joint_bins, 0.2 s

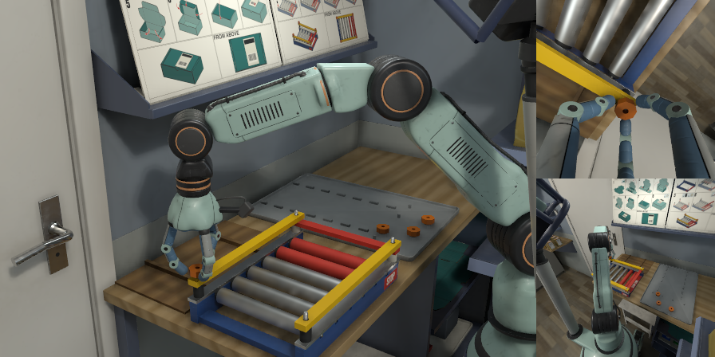R joints -29 28 71 -5 72 -53, 496 275 961, 0 1 -100, 10 99 1, 35, tips 0 -26 147, 22 13 146, -22 13 146. Torso joints 166. Base. Camera -49 1118 1527, 40 -84 -37, -90 -43 -1

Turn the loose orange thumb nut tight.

128 128 128 128 128 37 63 128 128 128 128 128 128 128 128 128 128 128 128 128
